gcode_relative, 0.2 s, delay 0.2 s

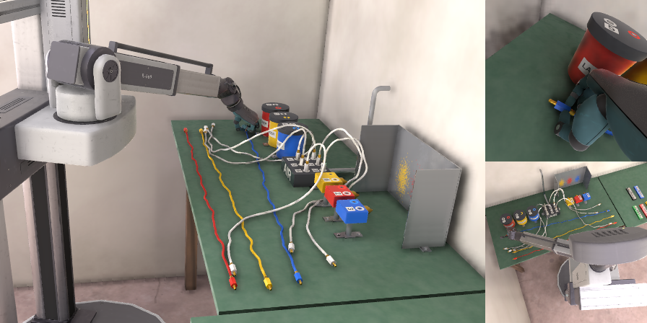R 391 745 798, -12 24 -96, 97 22 -7, 0, tips 18 35 104, 19 58 103, 6 34 81, -8 30 74, -17 31 65. Base. Camera 611 -1306 1518, -10 92 -38, 99 13 5

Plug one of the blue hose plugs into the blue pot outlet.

G91 G1 X0.5 Y0.3 Z13.1 A0.0 B0.0 C0.0 S0.2
M100 (thumb) -0.2 -2.3 1.5
M100 (index) -0.9 3.2 2.1
M100 (middle) 0.2 -1.0 -2.6
M100 (ring) 0.2 -0.6 -2.2
M100 (little) -0.6 0.1 -1.5
